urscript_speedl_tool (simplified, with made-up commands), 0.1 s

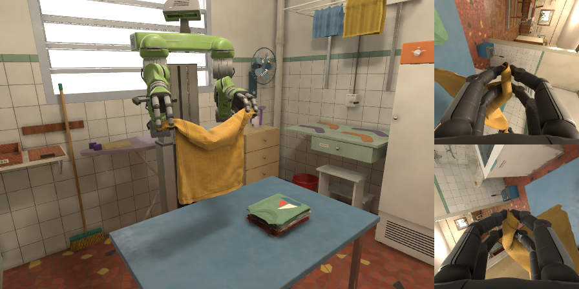R -164 150 808, 23 58 -79, -11 82 57, 0, tips 19 -3 147, 18 12 148, -18 11 146, -18 -5 147. L 125 150 1025, 35 34 -87, 22 -94 -28, 0, tips 19 8 147, 18 -7 148, -18 -8 148, -18 8 149. Base. Camera 599, -1 26 97, 100 2 0

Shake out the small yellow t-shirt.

right: speedl(in_tool([-0.070, 0.026, -0.027, -0.01, -0.03, -0.02]), a=5)
right: rq_move(255)
right: set_thumb([0.000, 0.000, 0.000])
right: set_index([0.000, 0.000, 0.000])
right: set_middle([0.000, 0.000, 0.000])
right: set_ring([0.000, 0.000, 0.000])
left: speedl(in_tool([0.072, -0.004, -0.036, 0.00, 0.04, 0.02]), a=5)
left: rq_move(255)
left: set_thumb([0.000, 0.000, 0.000])
left: set_index([0.000, 0.000, 0.000])
left: set_middle([0.000, 0.000, 0.000])
left: set_ring([0.000, 0.000, 0.000])
set_base([0.020, -0.054, -0.02])
